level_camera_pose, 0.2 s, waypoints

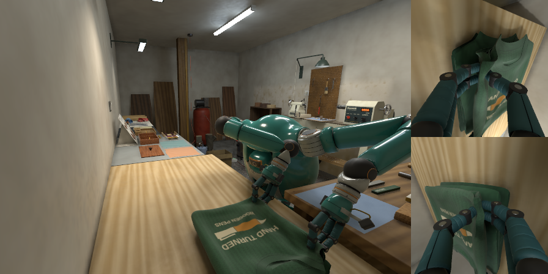R 197 399 688, -54 82 -21, 76 58 29, 4, tips 0 -11 145, 12 9 146, -12 10 146. L 293 397 455, -54 81 -22, -75 -59 -30, 3, tips 0 15 146, 12 -5 147, -12 -6 146. Base. Camera 474, 0 21 98, 100 0 0
R549600422446582479576558529004t500500500i500500500m500500500 L573599364446581478425441470003t500500500i500500500m500500500 B500500500

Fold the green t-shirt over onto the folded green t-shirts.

R550600422443579478574561528000t500524487i500482491m500481491 L574600364443579477427439471000t500474486i500522489m500518490
